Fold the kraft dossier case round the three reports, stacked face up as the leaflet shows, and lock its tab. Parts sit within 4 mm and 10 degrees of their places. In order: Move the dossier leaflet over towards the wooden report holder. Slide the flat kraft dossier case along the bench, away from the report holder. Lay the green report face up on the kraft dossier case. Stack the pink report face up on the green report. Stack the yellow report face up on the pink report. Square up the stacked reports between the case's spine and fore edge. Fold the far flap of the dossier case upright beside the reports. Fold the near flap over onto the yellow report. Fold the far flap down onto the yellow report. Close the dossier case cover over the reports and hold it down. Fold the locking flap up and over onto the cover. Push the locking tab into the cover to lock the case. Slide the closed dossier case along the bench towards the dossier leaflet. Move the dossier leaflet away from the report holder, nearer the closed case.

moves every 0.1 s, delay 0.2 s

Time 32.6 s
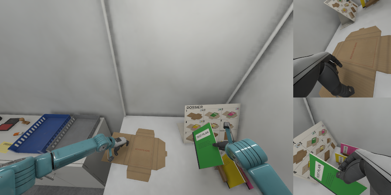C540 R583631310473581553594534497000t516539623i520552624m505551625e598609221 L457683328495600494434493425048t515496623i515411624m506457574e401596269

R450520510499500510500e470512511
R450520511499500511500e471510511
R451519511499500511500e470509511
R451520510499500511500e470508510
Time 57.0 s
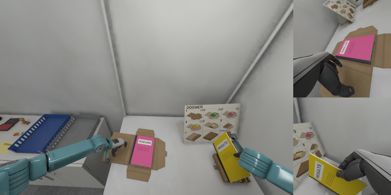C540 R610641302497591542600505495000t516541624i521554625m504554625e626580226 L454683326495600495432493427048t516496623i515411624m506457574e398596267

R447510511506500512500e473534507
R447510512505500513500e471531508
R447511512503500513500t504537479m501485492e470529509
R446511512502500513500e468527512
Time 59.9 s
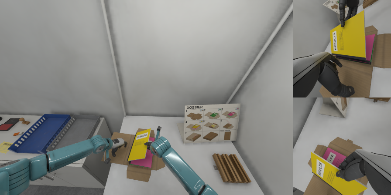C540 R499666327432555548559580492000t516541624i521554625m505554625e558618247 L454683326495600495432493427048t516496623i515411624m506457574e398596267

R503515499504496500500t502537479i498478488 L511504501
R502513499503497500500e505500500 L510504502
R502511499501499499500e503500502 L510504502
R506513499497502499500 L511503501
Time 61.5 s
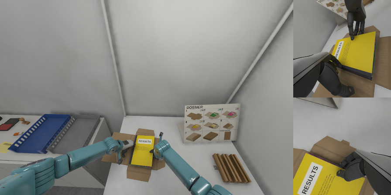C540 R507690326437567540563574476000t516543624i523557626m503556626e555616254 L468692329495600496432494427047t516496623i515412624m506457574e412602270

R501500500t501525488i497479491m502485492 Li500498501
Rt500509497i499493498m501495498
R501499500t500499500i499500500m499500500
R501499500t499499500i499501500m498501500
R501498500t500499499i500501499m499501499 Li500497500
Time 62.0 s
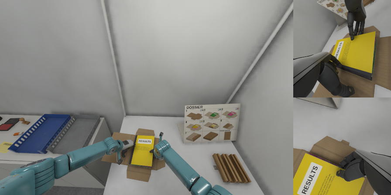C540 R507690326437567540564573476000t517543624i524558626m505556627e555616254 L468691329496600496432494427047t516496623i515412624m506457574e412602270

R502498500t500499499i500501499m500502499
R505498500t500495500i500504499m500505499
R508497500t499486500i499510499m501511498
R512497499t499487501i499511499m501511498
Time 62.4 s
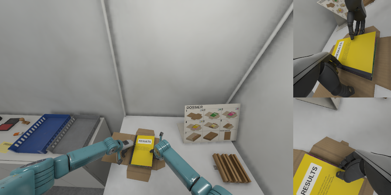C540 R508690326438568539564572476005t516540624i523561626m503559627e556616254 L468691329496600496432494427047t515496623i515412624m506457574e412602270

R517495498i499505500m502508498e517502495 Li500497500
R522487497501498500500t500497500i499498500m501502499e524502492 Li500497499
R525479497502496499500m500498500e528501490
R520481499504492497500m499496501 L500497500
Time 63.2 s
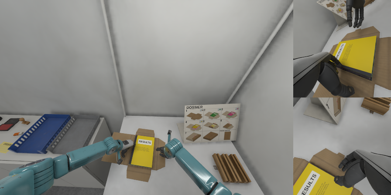C540 R521681324437569536570571487026t515527624i521568625m504568625e570617249 L468690328495600495432493427049t515496623i515408624m506457574e411602270

R503499503508484494500 L461490495
R503499504508484494500 L471496496i500501500
R502500502507484495500
R503499502507484495500 L500500500
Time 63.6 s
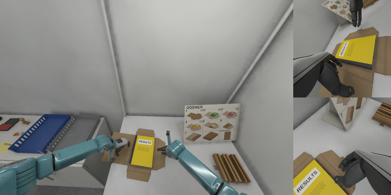C540 R523680325435570529575565512026t515527624i521567625m504567625e575616249 L457683327495600495432493427048t515496623i515410624m506457574e400596268

R503499503508484495500
R502499503508484495500
R502499503508484494500e513495505
R502499502508484494500
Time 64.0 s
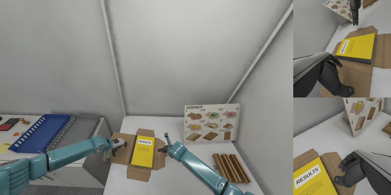C540 R524680326435573521574556537026t515527624i521567625m504567625e579614250 L454683326495600495432493427048t516496623i515411624m506457574e398595267

R503499502508484495500
R503499502507484495500
R502499503507485495500
R501499502505491497500
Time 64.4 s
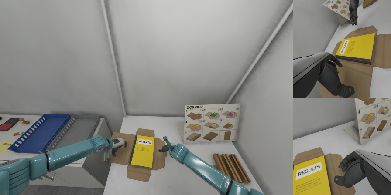C540 R525680326437576515567545559026t515527624i521567625m504567625e584612251 L455683326495600495432493427048t516496623i515411624m506457574e398595267

R500500500502497499500
hold
hold
hold
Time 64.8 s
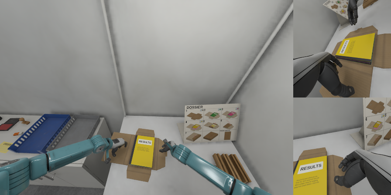C540 R525679327438578511560537571026t515527624i521567625m504567625e587611252 L455683326495600495432493427048t516496623i515411624m506457574e398595267

Rt500498501i500503501m500501500
Rt500484502i500520500m500511500
Rt500461498i500541494m500529499
Rt500448487i500547487m500545492
Rt499455481i500538484m501547484
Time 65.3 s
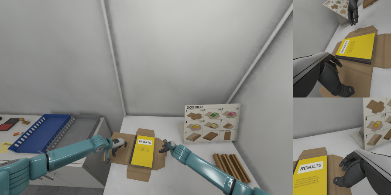C540 R525679327438578511560537571045t515517626i521580626m504574626e587611252 L455683326495600495432493427048t516496623i515411624m506457574e398595267

Ri500524486m501531486
Rt500490491m500516490
Rt501496496m500507495
hold
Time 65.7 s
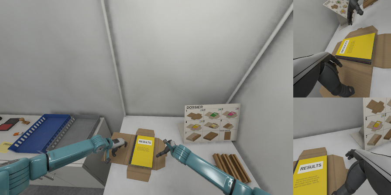C540 R525679327438578511560537571096t514466609i521627609m504625612e587611252 L455683326495600495432493427048t516496623i515411624m506457574e398595267

Rm500502499
R500499501
Re503502502 Le497501500
hold
Re505507501 L499499500e494505499
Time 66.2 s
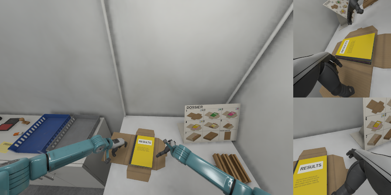C540 R525679327438578511560537571096t515463606i521630607m504630608e587611252 L455683326495600495432493427048t516496623i515411624m506457574e398595267

Re505509501 Le493507499
Re506512500 Le493509499
Re506512501 Le493509500
Re506513501 Le492510500
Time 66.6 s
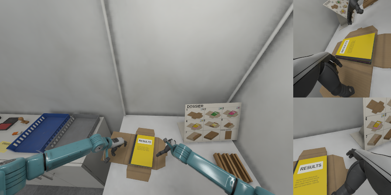C540 R525677327438578511560537571096t516463606i521630607m504630608e588611252 L454680326495600495432493427048t516496623i515411624m506457574e396595267

R500499500e507514502 Le492511500
Re507515502 Le492511500
Re506517502 Le491512501
Re506518503 Le491513501
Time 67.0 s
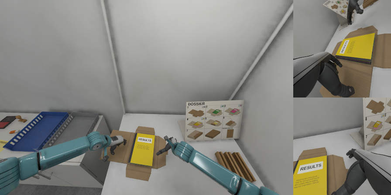C540 R525669326438578511560537571096t516463606i521630607m504630608e591609252 L454673326495600495432493427048t516496623i515411624m506457574e393591266

Re507518504 Le491513501
Re506518504 L501499500e492513501
Re505518504 Le492513502
Re505518505 Le493513502
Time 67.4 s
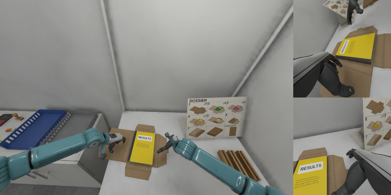C540 R525660325438578511560537571096t516463606i521630607m504630608e594608252 L454664325495600495432493427048t516496623i515411624m506457574e389588265

Re505518505 Le493513502
Re504518506 Le493513502
Re504518506 Le493513502
Re503518506 Le494513502
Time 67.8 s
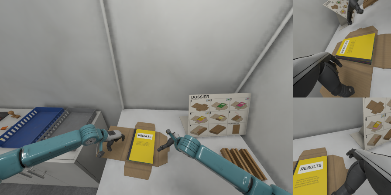C540 R525651324438578511560537571096t516463606i521630607m504630608e596606253 L455655323495600495432493427048t516496623i515411624m506457574e386584265

Re503518507 Le494513502
Re502518508 L500501500e494513503
Re502519508 Le494513503
Re502519509 Le494513503
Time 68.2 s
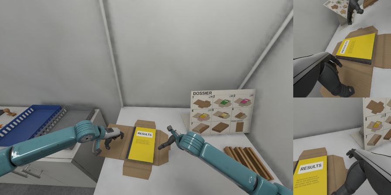C540 R525642322438578511560537571096t516463606i521630607m504630608e597605253 L454646321495600495432493427048t516496623i515411624m506457574e383581264

Re502519509 Le495514504
Re501517509 Le495513503
R500501500e500514508 Le496510503
R500501500e500511506 L500500500e497508503
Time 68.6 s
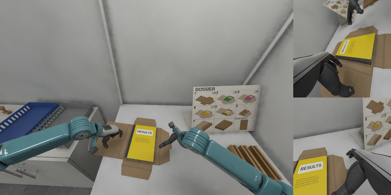C540 R525633320438578511560537571096t516463606i521630607m504630608e598603255 L455637319495600495432493427048t516496623i515411624m506457574e381578263

Re500509505 Le498507502
hold
Re500506503 L500501500e499504501
R500501500 L500501500
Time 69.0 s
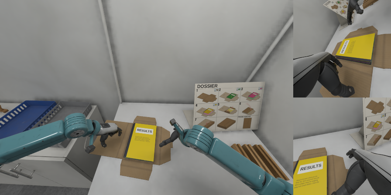C540 R525627318438578511560537571096t516463606i521630607m504630608e598603256 L454631318495600495432493427048t516496623i515411624m506457574e380575263

hold
hold
hold
R498503497501493497500t500502502i500499502m500498502 L504503503499495498500
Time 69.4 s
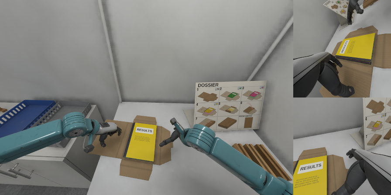C540 R525626318438578511560537571096t516463606i521630607m504630608e598602256 L454629317495600495432493427048t516496623i515411624m506457574e379575262

R496505495503487494500t500507507i500493507m500493507 L507505506499491495500
R495506495504484493500t500512510i500488510m500488510 L508505507499488494500
R495506494504484493500t500511508i500486510m500487509 L508505507499488495500
R495506493504484493500t500509505i500486509m500487508 L508505507499488495500
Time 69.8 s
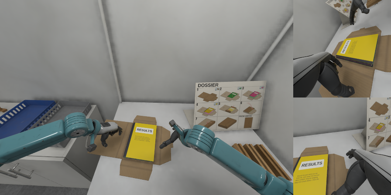C540 R525627316441580507555533577096t515466609i521628609m504628611e599602256 L456630318499600494436495423048t516496623i515411624m506457574e380576263

R495506494504484493500t500505503i500494504m500495503 L508505508499488495500
R495506494504484493500t500504502i500494503m500496503 L509505507499488495500
R495506494504485493500t500503502m500496503 L509505507499489495500
R494506494504485493500t500505502 L508505507499489495500
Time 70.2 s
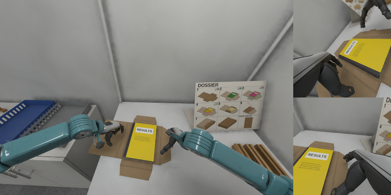C540 R523629314449586499538523590096t515478617i521612621m504613621e601600257 L460632321507599493451498413048t516496623i515411624m506457574e383581263

R494506493504484493500t500502501i500496502m500498501 L508505507499488495500
R494506493504484493500t500511503i500489504m500494501 L508505507499488495500
R495506494504484493500t500502501i500501500m500500499e504495506 L508505507499488495500
R495506494504484493500t500508503i500497501m500497501e503495506 L508506507500488495500
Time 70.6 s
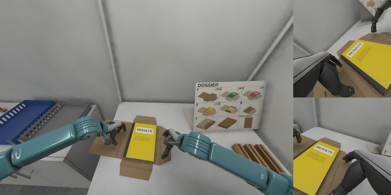C540 R521632311457590495521516596096t515483620i521609622m504610624e602599258 L463634324515599493464499407048t516496623i515411624m506457574e387585264

R495506494504485494500t500496500i500506498m500503500e502496505 L509509506500489495500
R494510494504487495500m500502500e500498502 L506511504500493497500
R495514495503489495500 L504513501499497498500
R497516497t500499499 L502513500
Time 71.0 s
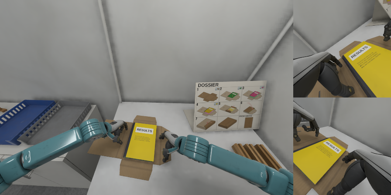C540 R519634308469595492499509600096t515489623i521605624m504607624e603597260 L467636327523597495480500402048t516496623i515411624m506457574e391590263

R498516499500498499500 L502512500500500500500
R496511500 L503508500
R494506500 L505503499
R493505500 L506503499t498499500
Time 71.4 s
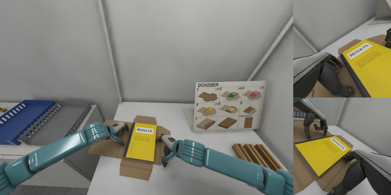C540 R518640307475597492487505599096t515485622i521609623m504609624e602597260 L469642328526596496485499401048t516496623i515411624m506457574e393593262

R494505500 L506503499t498499500
R495505500m501501501 L506503499
R496505499 L505503499
R497504499 Lt503499500
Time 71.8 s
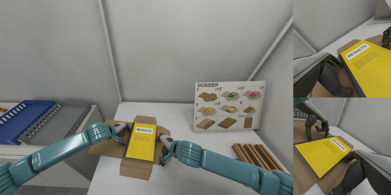C540 R516641308475597494488503599096t515485621i521609623m503609623e600599261 L470642328525597495485499401048t511496623i515411624m506457574e394594263

Lt504499500
R501504499m501499501 L499503500t505498500
R504502499m501498501 L496501500
R505495498m501498501 L495494500t504499500
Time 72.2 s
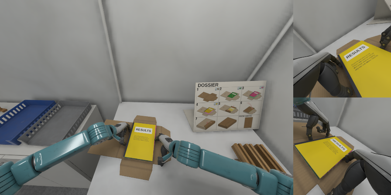C540 R515641308475597494488503599096t515485621i521609623m504611623e599599261 L471641328525597495485499401047t510496623i515411624m506457574e395594264

R504487499m500497501 L496486501t503499500
R502480500m499498501 L498480501t502501500
R501480500m499500500 L499480500t500501500
R501487500 L500486500
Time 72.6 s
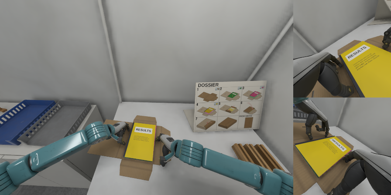C540 R516638307475597492487505599096t515485621i521609623m505609624e601598261 L470639327526597496485499401046t515495623i515411624m506457574e393593263

R500493500 L500493500
hold
hold
L500500500
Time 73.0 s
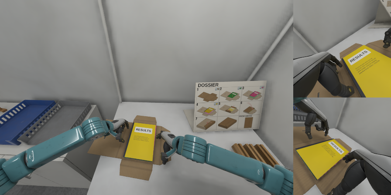C540 R517633307475596491487505599096t515485621i521609623m504609624e601596263 L470633327526597496485500401047t515495623i515411624m506457574e392591264

Le499497502
hold
hold
hold
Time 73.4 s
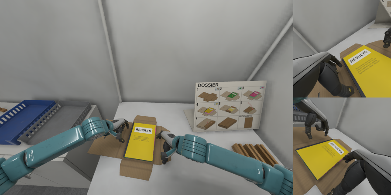C540 R517632307475596491487506599096t515485621i521609623m504609624e601596263 L470633327526597496485500401047t515495623i515411624m506457574e392590265

R503508517503501506500t500494497i500505497m500506497 L506500512501507502500t500497496i500506492
R506516534505503511500t500490495i500511493m500511493e510498492 L512501524501514505500t500492489i501511484
R509520540506504512500t500485491i500515489m500512491e508499492 L516501530501517506500t501488488i500509492
R507520536506503511500t499485489i500516488m500511491e503502493 L516501530502517507500t501487497i501509500m500500498
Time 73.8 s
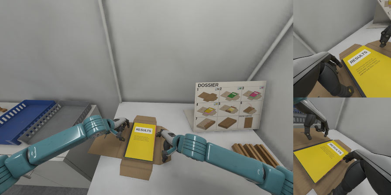C540 R517633309472596493487504599096t515484621i521610622m504611624e602596262 L470633329524597495482500402045t515495622i515413622m506457574e393590267

R504519522504502507500i500511491m500511490e500504494 L515501529502517507500t499500496i500501496m501500500
R502516510502501504500t500495495m500508493 L515501529502517506500t499499498i500501498
R501510502t501498497 L515501529501517506500t500490495i501508496m500500498
L515501529502518506500t501500495i500498497m499500500
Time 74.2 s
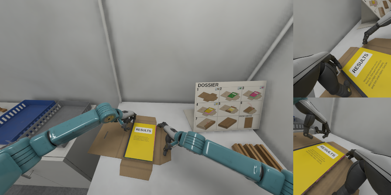C540 R519641323459591501491495600096t515466610i521628609m504626612e603596260 L476633341513599492458499409027t516482614i516425613m506457573e402586278

R500500500 L515501529502518506500t501497500i501503498m500500499
L515502529502517507500t500506498i499494498m500500502
L515506530502516506500m500500501
L513512529502514505500t500504498
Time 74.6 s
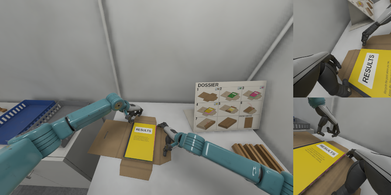C540 R519644324457590501492495600096t516464607i521630607m504630608e603597259 L482634354503600492436495423024t516480608i516426608m506457573e414581288

L508518523501508503500
L503521516501503502500
L500521508
L499517503
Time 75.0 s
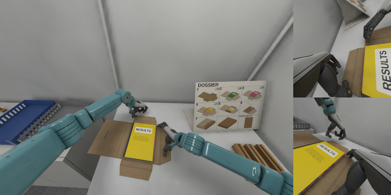C540 R519644324457590501492495600096t516464607i521630607m504630608e603597259 L487639366494600494423492436030t516484607i516422607m506457574e432577295

L499513500
L500510500
hold
hold
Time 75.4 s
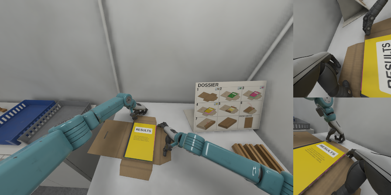C540 R519644324457590501492495600096t516464607i521630607m504630608e603597259 L487646367494600494423491437030t516484607i516422607m506457574e439578295

L499503499i500498502
hold
Li499497502
R500503500
R499506501 L498503499
R499508501 L498503498i499496502
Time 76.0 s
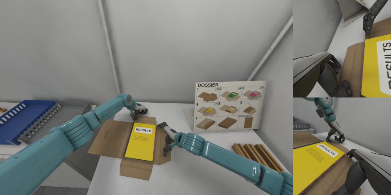C540 R519644324457590501492495600096t516464607i521630607m504630608e603597259 L488646367494600495423492436029t516484607i516424606m506457574e439579295

R500508501 L498502497
R500506500t499500500 L498503496i499496503
R500506500500500499500 L498503493
L498502493
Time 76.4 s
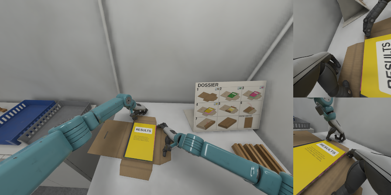C540 R518646324457590501492495600096t516463606i521630607m504630608e602598259 L487646367494600495423492436030t516484607i516422607m506457574e438579295

Rt498501501 L498499495i500500501
Rt497501501 L499497497
R500505499m498499501 Li500502500
L500499503i501503499
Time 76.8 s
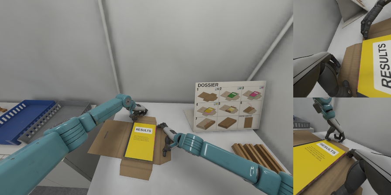C540 R519646325458591501492495600096t517463605i521630607m505631607e602598259 L487645365494600495423492436031t516484607i515419609m506457574e435580294

Rt496501502m498499502 L501500507
L501502508i501503499
L501506504i500501499
Rt496502501 L500506500
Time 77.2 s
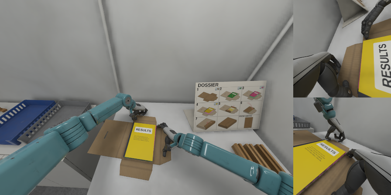C540 R518646324458591501492495600096t516463606i521630607m504631607e602598259 L487645366493600495423491436031t516484607i516421609m506457574e436579295

Rt494502501 L499504497
Rt495502501m499498502 L498503495
Rt496502501 L498503494
R501502500 L499502494
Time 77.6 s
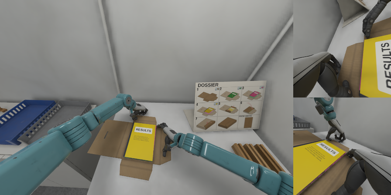C540 R518645324458591501492495600096t516463606i521630607m504631608e602598259 L487646367494600495423492436030t516484607i516422607m506457574e438579295

R501495500m499497501 L499501496
R498491505500497500500 L500501497
R494489514500492500500m500500499 L500500498
R489494519499489500500t502499500 L500499499
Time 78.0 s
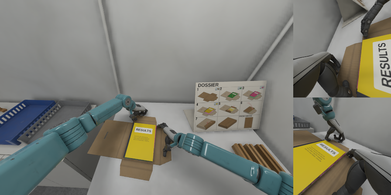C540 R519645324458591501492495600096t513464606i521630607m504630609e603598259 L487646365494600495423492436030t516484607i516421607m506457574e435580294

R486500518499488500500t503499499 L499498500
R489506512499490500500
R494509505m501501500 L500497500i500501500
R499511501 L500496499i500502500
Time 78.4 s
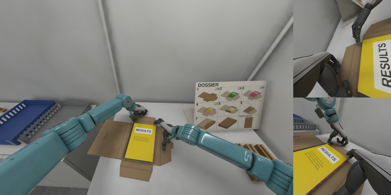C540 R515642330459591494478496598096t514464607i521630607m503630608e600594267 L487645364494600494423491436030t516484607i516421608m506457574e434580293

R500510499 L500493498
R500508499500500500500 L499491496
Rm498499501 L499488494e486496501
R500506499 L499488490
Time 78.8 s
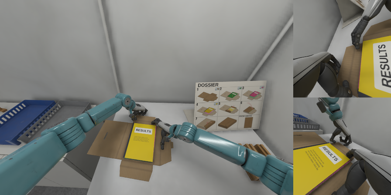C540 R513645332459591493474496596096t515464606i521630607m506631608e598594269 L487644364493600495423491436030t516484607i516421608m506457574e433580294

L499489487i501503498
Rt500501502m497498502 L499492484i501504498
Rm496498502 L499495483i501505498
Rt499501502 L499498486
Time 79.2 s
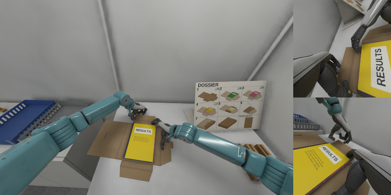C540 R513646332458591493474495596096t516463605i521630607m506632607e598594268 L486639361493600495424492436031t516484607i515420608m506457574e426579293

Rt499501502m496497502 L499501492
R501506499
hold
Rt497502501m496496502 Li500503500
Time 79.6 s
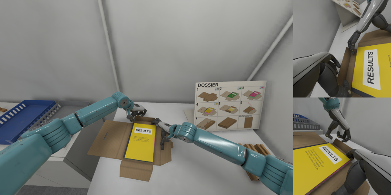C540 R513646332459591493473495596096t516463606i521630607m505632608e598594269 L486637356494600495423492436030t516484607i516422607m506457574e421580292

L498503500t499503503i499500504
R501504497 L493505504499503501500t499508511i499493515
R501501496499500500500m496495502 L487507508499507501500t500511515i500492518
R501497496 L485506513499509501500i501496513
R502493496499501500500t499501500 L486505513499509501500i502500506
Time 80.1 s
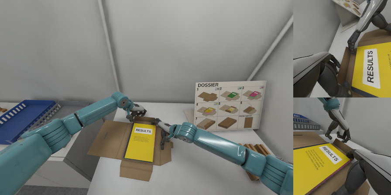C540 R513645332459591493473496596096t515464606i521630607m504632608e598594269 L484638357493600494423491437035t515487612i515419614m506457574e421580292

R507491493500506500500 L488504512499509501500t500501502
R512492488501510500500t501499499m502501499 L489503510499508502500
R513500483501512500500m503503499e510508478 L491501506500506501500i500500499
R511509481501512500500e507511476 L493501503500505501500
